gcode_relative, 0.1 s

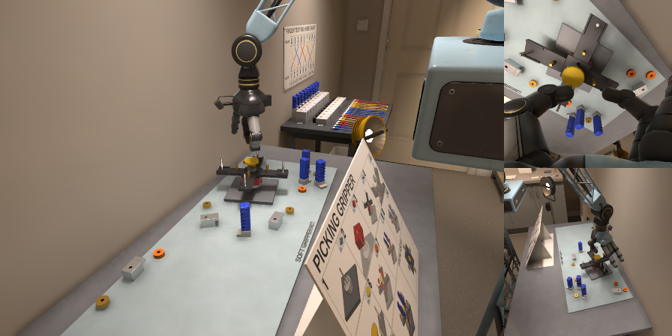R 614 -269 155, 0 1 -100, 66 -76 0, 43, tips 0 -34 158, 30 124 157, 0 32 161, -30 123 159. Camera 173 515 505, 44 -79 -43, -88 -47 -4

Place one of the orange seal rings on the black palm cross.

G91 G1 X7.1 Y-11.2 Z-1.3 A0.1 B0.0 C-10.2 S38.6
